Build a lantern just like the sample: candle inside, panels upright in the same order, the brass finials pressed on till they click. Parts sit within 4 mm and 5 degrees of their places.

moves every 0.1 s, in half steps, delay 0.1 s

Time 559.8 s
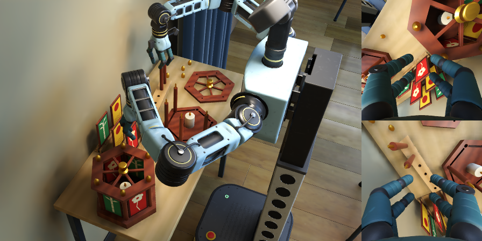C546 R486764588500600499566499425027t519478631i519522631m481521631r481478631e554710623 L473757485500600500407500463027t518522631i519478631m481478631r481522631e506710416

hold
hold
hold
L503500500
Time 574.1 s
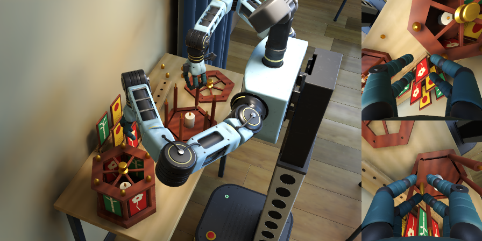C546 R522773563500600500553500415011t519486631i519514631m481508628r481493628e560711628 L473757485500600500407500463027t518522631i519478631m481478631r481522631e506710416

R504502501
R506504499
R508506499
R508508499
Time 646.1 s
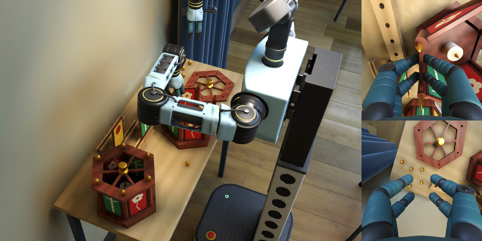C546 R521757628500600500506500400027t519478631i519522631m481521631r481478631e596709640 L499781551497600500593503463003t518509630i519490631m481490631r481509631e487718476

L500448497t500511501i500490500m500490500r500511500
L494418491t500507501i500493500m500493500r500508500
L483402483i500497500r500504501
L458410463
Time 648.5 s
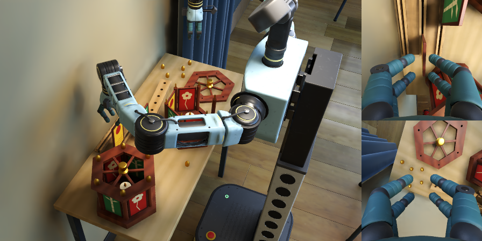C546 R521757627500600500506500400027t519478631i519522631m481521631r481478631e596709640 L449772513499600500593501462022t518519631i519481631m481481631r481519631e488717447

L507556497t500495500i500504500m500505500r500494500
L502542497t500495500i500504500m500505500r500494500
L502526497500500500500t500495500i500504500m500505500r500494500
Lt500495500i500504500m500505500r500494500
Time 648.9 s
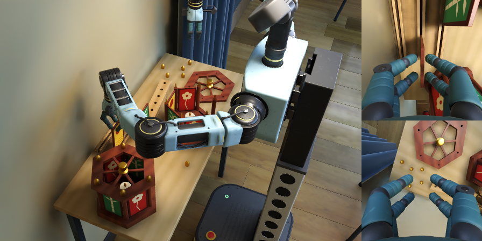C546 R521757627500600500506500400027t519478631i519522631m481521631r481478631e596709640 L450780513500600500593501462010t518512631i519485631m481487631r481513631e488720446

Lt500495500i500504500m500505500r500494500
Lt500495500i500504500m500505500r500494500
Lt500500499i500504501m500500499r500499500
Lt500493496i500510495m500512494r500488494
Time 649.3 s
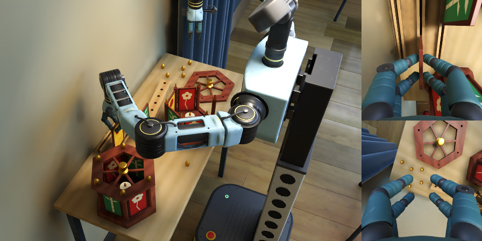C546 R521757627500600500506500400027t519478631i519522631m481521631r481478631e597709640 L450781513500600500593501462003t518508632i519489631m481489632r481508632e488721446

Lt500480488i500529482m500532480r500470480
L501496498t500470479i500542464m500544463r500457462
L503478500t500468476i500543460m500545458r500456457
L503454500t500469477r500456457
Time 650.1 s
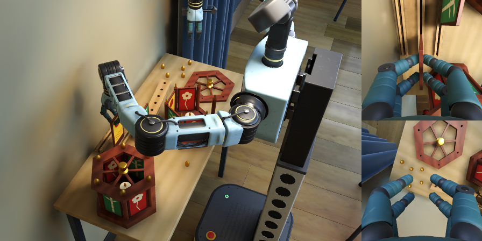C546 R521757627500600500506500400027t519478631i519522631m481521631r481478631e597709640 L450769513499600500593501462000t518506629i519491630m481492630r481506631e488717446

L539356508e506438512
L556362510
L582380516
L605402520
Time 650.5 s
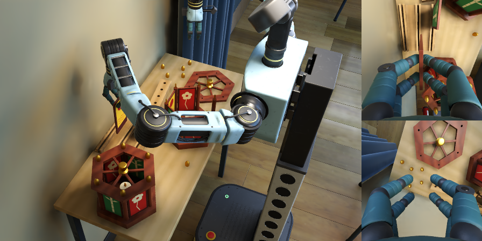C546 R521757627500600500506500400027t519478631i519522631m481521631r481478631e596709640 L456748514499600501593501462000t518506629i519491630m481492630r481506631e490709446

L625428527
L639448529498498499500
L645460531
L647466530500498497500
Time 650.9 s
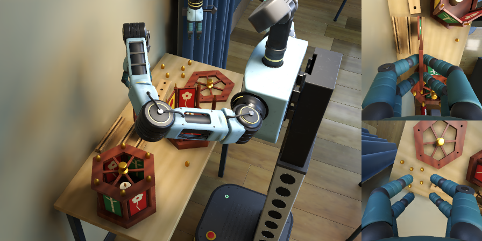C546 R521757627500600500506500400027t519478631i519522631m481521631r481478631e596709640 L474736518499600500593501462000t518506629i519491630m481492630r481506631e491703446

L649468532e506466523
L650468530
L650468530500498497500
L650468530
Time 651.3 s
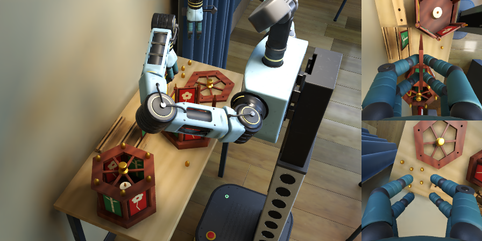C546 R521757627500600500506500400027t519478631i519522631m481521631r481478631e596709640 L496731523499600500593501463000t518506629i519491630m481492630r481506631e492698449

L649468532
L649470532e518450561
L647478530e523448565
L643494530e526452567
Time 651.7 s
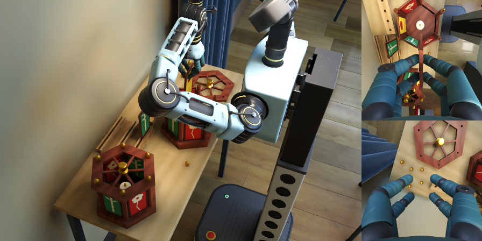C546 R521757628500600500506500400027t519478631i519522631m481521631r481478631e596709640 L518726528499600500593501464000t518506629i519491630m481492630r481506631e494691457

L629530525
L610568521
L583606514
L559630510502498497500
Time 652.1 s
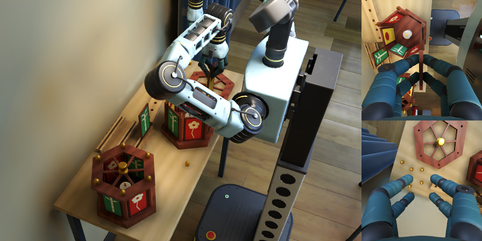C546 R521757628500600500506500400027t519478631i519522631m481521631r481478631e596709640 L537731532499600500593501464000t518506629i519491630m481492630r481506631e497685467

L540644506e486534541
L528648502e484538540
L519648501e484542537
L514644498t500470480i500543460r500456457e484546537
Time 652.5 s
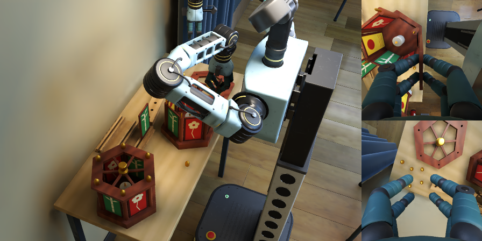C546 R521757628500600500506500400027t519478631i519522631m481521631r481478631e596709640 L543752534499600500594501465000t518506629i519491630m481492630r481506631e496689474

L508622496e486542530
L505594496
L503560495
L503534495
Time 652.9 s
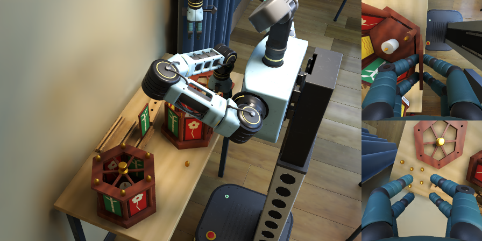C546 R521757628500600500506500400027t519478631i519522631m481521631r481478631e596709640 L544770534500600500594500465000t518506630i519491630m481492630r481506631e494695479

hold
L502506497500500500500
hold
L501500498
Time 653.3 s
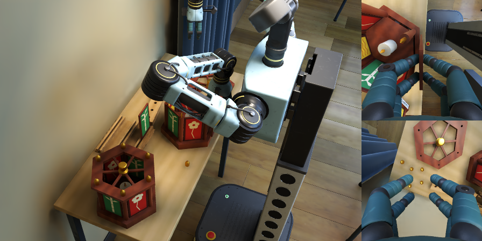C546 R521757628500600500506500400027t519478631i519522631m481521631r481478631e596709640 L544773533500600500594500465000t518506630i519491630m481492630r481506631e493697480

hold
hold
L486502502
L474504506498502499500
L473504508
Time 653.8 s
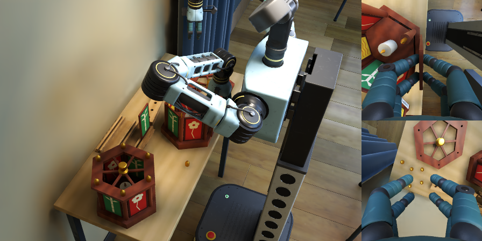C546 R521757628500600500506500400027t519478631i519522631m481521631r481478631e596709640 L543773534500600500593500464000t518506630i519491630m481492630r481506631e493697480

hold
hold
hold
hold
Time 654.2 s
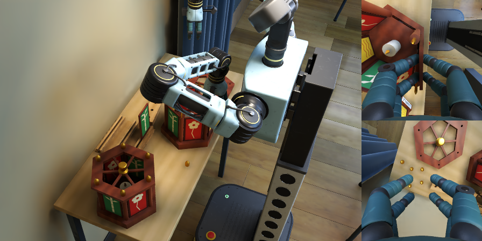C546 R521757628500600500506500400027t519478631i519522631m481521631r481478631e596709640 L540774535501600499593499464000t518506630i519491630m481492630r481506631e492698479

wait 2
L496500499
L493500500500500503500
L489502502
L489502502
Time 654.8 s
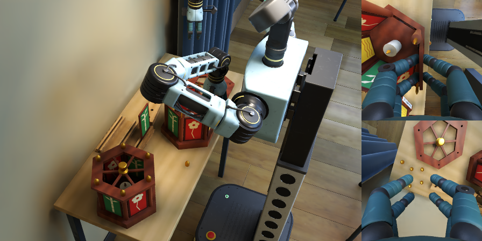C546 R521757628500600500506500400027t519478631i519522631m481521631r481478631e596709640 L539774535500600499593500464000t518506630i519491630m481492630r481506631e492698479

L489502502500500500500
L493504500
L496508499
L498510499
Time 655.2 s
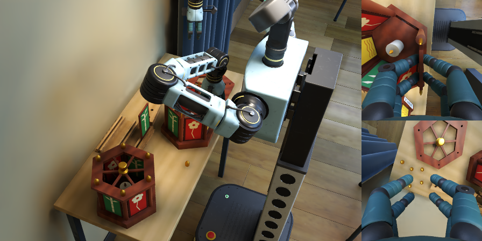C546 R521757628500600500506500400027t519478631i519522631m481521631r481478631e596709640 L538775536500600499593500464000t518506630i519491630m481492630r481506631e492699479

L501512498
L502514497
L502514497
L502514497t500471480i500543459r500456456
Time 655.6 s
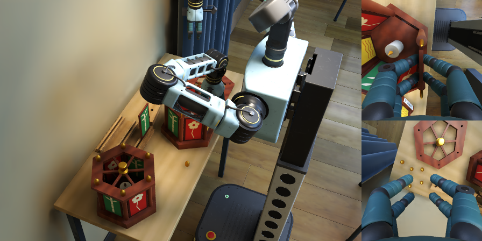C546 R521757628500600500506500400027t519478631i519522631m481521631r481478631e596709640 L538777536500600499593500464000t518506630i519491630m481492630r481506631e492699479

L501514498
L501514498
L500514497
L501514496
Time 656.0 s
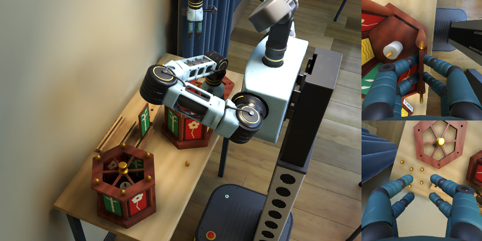C546 R521757628500600500506500400027t519478631i519522631m481521631r481478631e596709640 L538779536500600499593500464000t518506630i519491630m481492630r481506631e492700480

hold
L502506497
hold
hold
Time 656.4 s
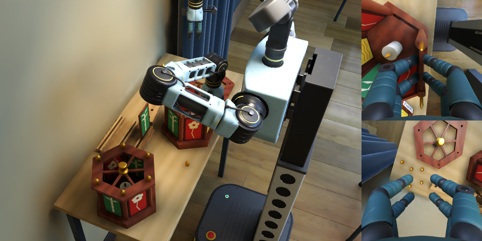C546 R521757628500600500506500400027t519478631i519522631m481521631r481478631e596709640 L538780536500600499593500464000t518506630i519491630m481492630r481506631e492701480

hold
L501500498t500477487i500536472m500537472r500463470
Lt500492496i500514493m500515493r500485492
Lt500501500i500499500m500499500r500501500
L501494498t500503500i500497500m500497500r500503500
L501472498t500505500i500495500m500495500r500505500
L500446497t500510500i500490500m500491499r500511499
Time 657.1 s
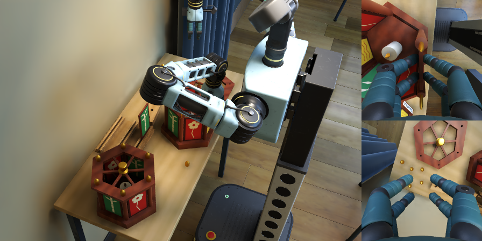C546 R521757628500600500506500400027t519478631i519522631m481521631r481478631e596709640 L538780536500600499593500464004t518509630i519488631m481489631r481509631e492701481

L488420496t500510501m500492500
L473410493t500507501i500495500m500495500r500507500
L435418491e499476436
L400434489
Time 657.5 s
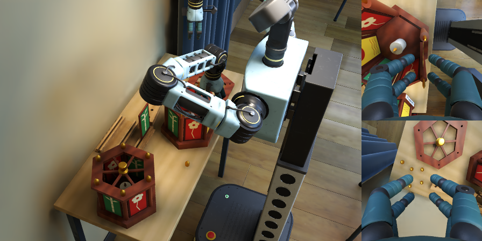C546 R521757628500600500506500400027t519478631i519522631m481521631r481478631e596709640 L535769536500600499593500464022t518519631i519480631m481481631r481519631e492698477

L370458487
L356476486500502500500
L348494483
L345504484e492526445
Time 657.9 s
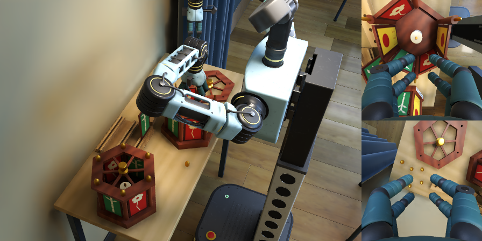C546 R521757627500600500506500400027t519478631i519522631m481521631r481478631e596709640 L517762535501600499593499463022t518519631i519480631m481481631r481519631e491698465

L345512484e494524457
L345516484500502503500
L347524485
L355530484
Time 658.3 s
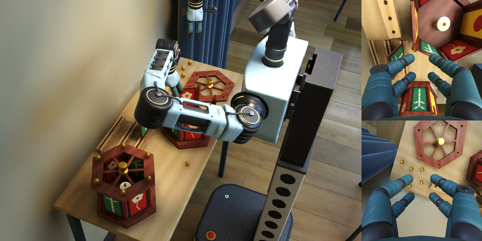C546 R521757628500600500506500400027t519478631i519522631m481521631r481478631e596709640 L493764533501600500593499463022t518519631i519481631m481481631r481519631e489702458

L383538486
L415542489500500503500
L450534492
hold
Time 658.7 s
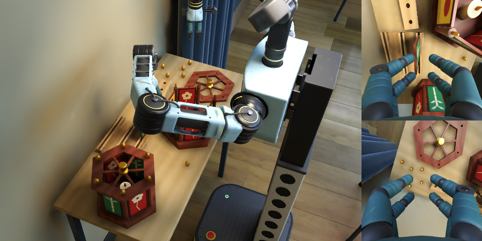C546 R521757627500600500506500400027t519478631i519522631m481521631r481478631e596709640 L476769532501600500593499462022t518519631i519481631m481481631r481519631e488706456

hold
hold
hold
hold
L501520498
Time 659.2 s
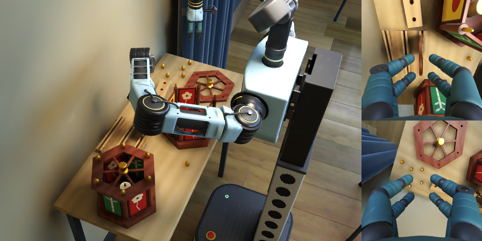C546 R521757628500600500506500400027t519478631i519522631m481521631r481478631e597709640 L474771532500600500593500462022t518519631i519481631m481481631r481519631e488708457

L500540500t500495500i500504500m500504500r500495500
L500556500500498500500
L500556500t500495500m500504500
L501542498t500495500i500504500m500504500r500495500
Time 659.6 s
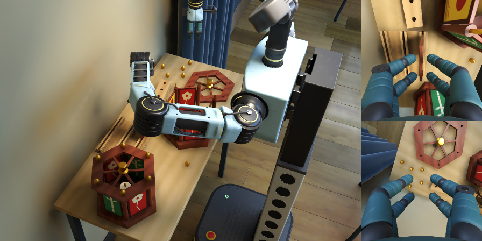C546 R521757628500600500506500400027t519478631i519522631m481521631r481478631e596709640 L473777532500600500593500463015t518515631i519483631m481484631r481516631e488710457

Lt500495500i500504500m500504500r500495500
L501510498t500495500m500504500r500495500
Lt500495500i500504500m500504500r500495500
Lt500495500i500504500m500504500r500495500
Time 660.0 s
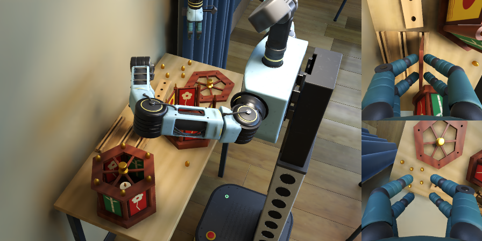C546 R521757627500600500506500400027t519478631i519522631m481521631r481478631e596709640 L473781532500600500593500463006t518510631i519487631m481488631r481511631e487712458

Lt500499500m500499500r500495500
Lt500499499i500501500m500501499r500499499
Lt500486492i500520490m500521489r500481489
L502498497t500474483i500536474m500538473r500465473
L502480497t500467476i500544460m500546459r500457459
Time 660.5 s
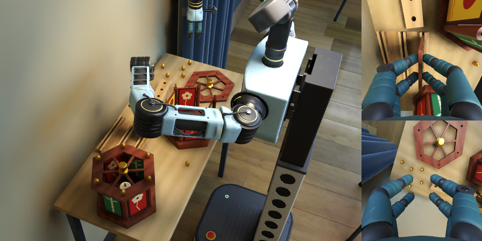C546 R521757628500600500506500400027t519478631i519522631m481521631r481478631e596709640 L473781532500600500593500463002t518507631i519489631m481489631r481507631e487712458

L501454498t500469477m500544460e504478498
L503416500e507462500
L505384503e510450502
L510364510500496500500e513444509
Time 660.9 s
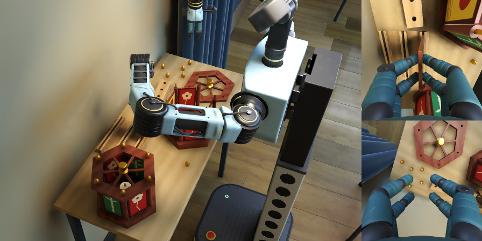C546 R521757627500600500506500400027t519478631i519522631m481521631r481478631e596709640 L473776532500600500593500463000t518506629i519491630m481491630r481506630e487710457

L517356522500494500500e515440520
L528358537500488500500
L541366553500480500500
L563386571500468500500
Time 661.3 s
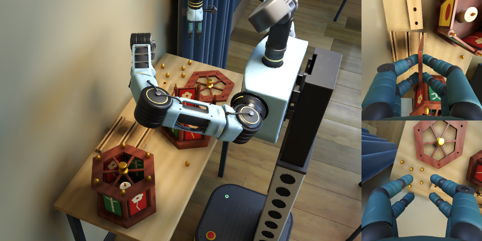C546 R521757627500600500506500400027t519478631i519522631m481521631r481478631e596709640 L475755535500600500594500466000t518506629i519491630m481491630r481506630e490701459

L579408585500458500500
L598430591500448500500
L609442589500440500500
L622450581501434498500e543452582
